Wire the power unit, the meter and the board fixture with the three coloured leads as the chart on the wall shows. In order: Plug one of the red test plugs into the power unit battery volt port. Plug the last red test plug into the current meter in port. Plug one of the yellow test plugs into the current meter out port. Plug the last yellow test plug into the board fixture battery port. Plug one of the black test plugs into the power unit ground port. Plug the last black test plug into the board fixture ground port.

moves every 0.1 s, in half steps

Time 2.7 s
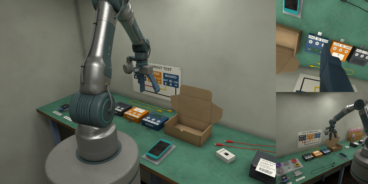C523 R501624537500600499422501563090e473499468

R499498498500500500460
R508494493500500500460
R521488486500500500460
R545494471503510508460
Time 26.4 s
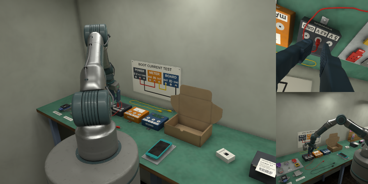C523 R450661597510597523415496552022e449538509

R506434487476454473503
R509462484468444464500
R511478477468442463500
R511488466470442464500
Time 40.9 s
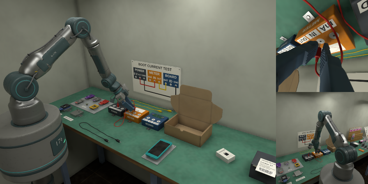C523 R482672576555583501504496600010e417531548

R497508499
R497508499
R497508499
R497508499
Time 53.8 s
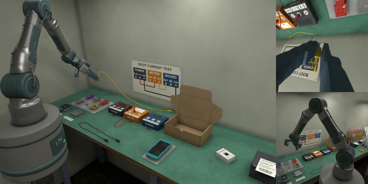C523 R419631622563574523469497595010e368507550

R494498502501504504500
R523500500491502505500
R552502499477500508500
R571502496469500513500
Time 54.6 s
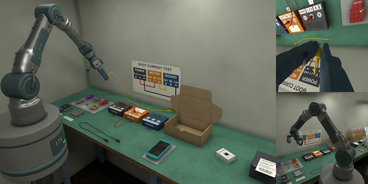C523 R439632621547588495468522592010e382515555

R582504486470486549500
R584506481479482554500
R587508476491480560500
R591510470505476564500
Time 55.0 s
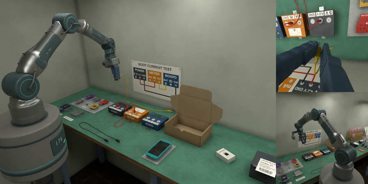C523 R457634618512598483450521584010e402528557

R593514463524474562500
R594518454541474556500
R591520445556476540500
R586524438567480523500
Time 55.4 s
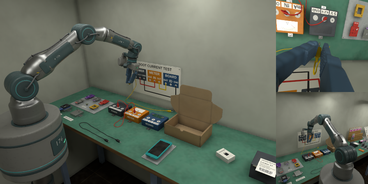C523 R477638609475596506435478573010e425540547

R577530429572486500500
R568534423568492482500
R552534420556498467500
R536534422545504459500
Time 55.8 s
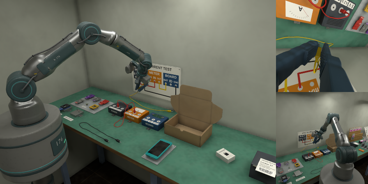C523 R491645594479585548428453551010e434535528

R520536423531506455500
R508536425520508455500
R497538431511508458500
R489538438504508463500
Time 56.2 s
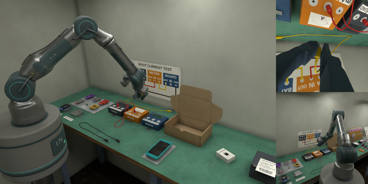C523 R494653580507578563418468548010e434528518

R485542446499508466500
R482544453498506469500
R484548465495506474500
R489546474495506479500
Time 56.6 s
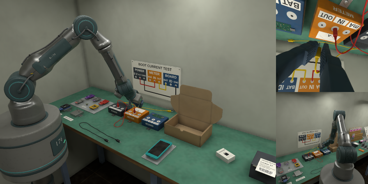C523 R491662571524575561416485552010e435528517

R495536487495504485500
R497524492497502491500
hold
hold
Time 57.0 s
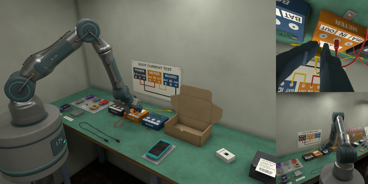C523 R490669568532575558416494554010e436532518

R496496499
hold
R497494499
R498480501
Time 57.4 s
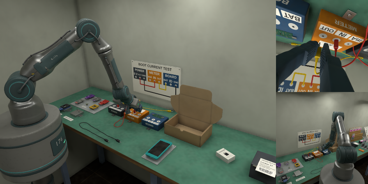C523 R490669568532574558416494554010e436532518

R495460504
R488430515500498500500
R479408531500494500500
R463402551500486500500
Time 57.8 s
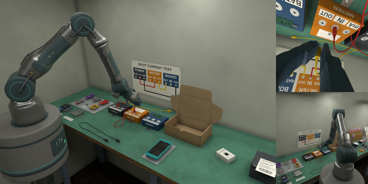C523 R488657572532574559415494553010e429522518

R445414568500478500500
R430428578500470500500
R417440578502464499500
R407448573502460499500
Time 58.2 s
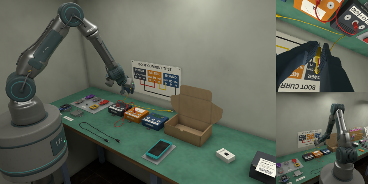C523 R476642587520575563407495536010e417513521

R399454569503458501500
R393458563501456502500
R389460558501454502500
R386462555500454500500
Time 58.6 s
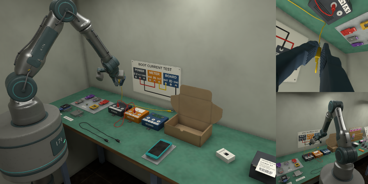C523 R455633600501575567400495507010e408508525

R384464551500454500500
R381464548501456502500
R382464544501458502500
R380466540503460501500
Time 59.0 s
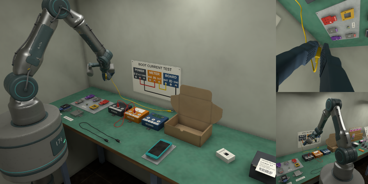C523 R432626611481575563403495477010e400504528

R384468537503464501500
R397470532501472502500
R416474525500480500500
R440482517501488502500
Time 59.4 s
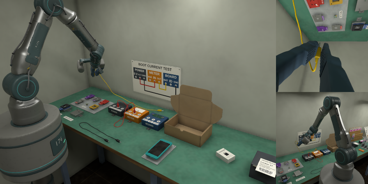C523 R412621618468575558410495458010e391501531

R463488509501494502500
R482494502
hold
hold
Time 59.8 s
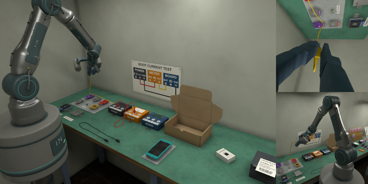C523 R407620619466574558411494455010e389501531

hold
hold
hold
hold
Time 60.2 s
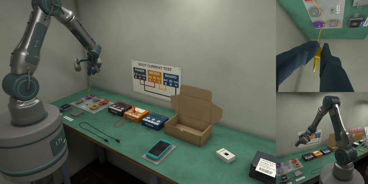C523 R407620619466574558411494455010e389501531

hold
hold
hold
hold
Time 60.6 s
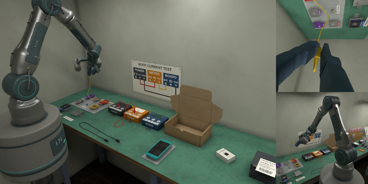C523 R407620619466574558411494455010e389501531

hold
hold
hold
hold
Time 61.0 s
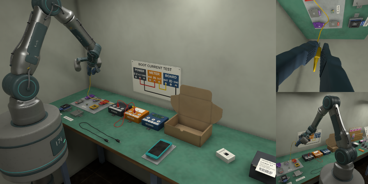C523 R407620619466574558411494455010e389501531

hold
hold
R509490501
R525482504502502499500
R551472507502508499500
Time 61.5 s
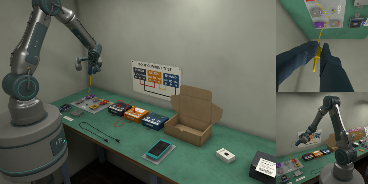C523 R409618620467574558411494456010e390501531

R577464507500514500500
R603466502500520500500
R621474494499524498500
R627490481501530497500
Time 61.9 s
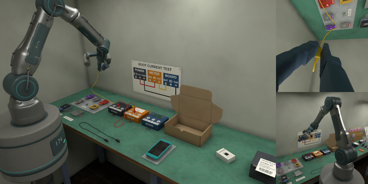C523 R429613620474574561406494467010e395502529

R627502468501532497500
R621518458502534499500
R616530451500536500500
R610544444499538498500
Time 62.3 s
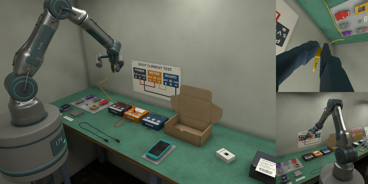C523 R454616613488574566401494490010e404506526

R603550438499538498500
R594560431499538498500
R587566427499538498500
R577572422499538498500
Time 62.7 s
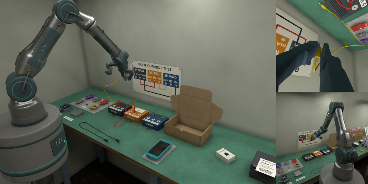C523 R473626602504574567401494512010e414511523

R564578416500536500500
R552582412500534500500
R540586408499534498500
R526592412499530498500
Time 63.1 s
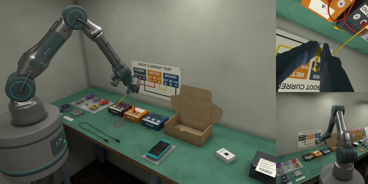C523 R487645583522574564408494539010e424517519

R514596419499526498500
R504592439500520500500
R499580460498516501500
R496558478498510501500
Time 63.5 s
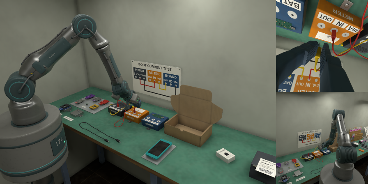C523 R489664570531574559415494552010e433528518

R497534491499506498500
R497514497
R497502499
hold
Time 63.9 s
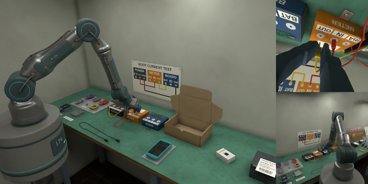C523 R488669569533574558416495555010e436531519

hold
R497500499
R499504498
R499506498
R499506498
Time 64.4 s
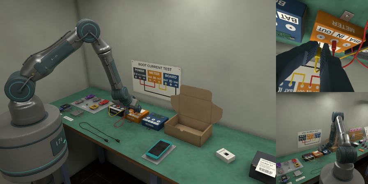C523 R489670569533574558416495554010e436532519

R497506499
R497508497501500502500
R497508497
R499508496
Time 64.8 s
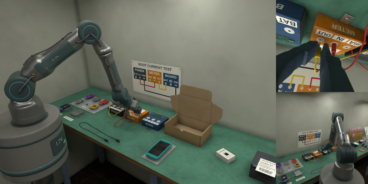C523 R489672569533574559416494554010e438534519

R497508499
R497508499
R497508499
R497506499
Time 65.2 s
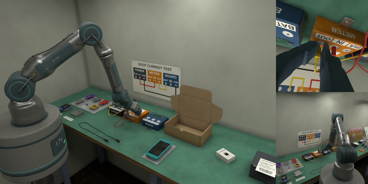C523 R489674569533574558416494554010e439536520

R497504499
hold
hold
hold
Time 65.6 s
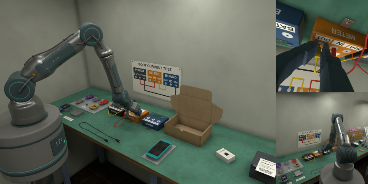C523 R489675569533574559416494554010e439537520

R497502499490500508500
R495504498481498513500
R492502496474498516500
R492500494474498517500
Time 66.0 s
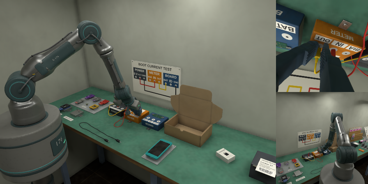C523 R488676568525584548416494554010e437534522

R492500494474498517500
R494498494477498514500
R494498496479500514500
R494496496481500513500
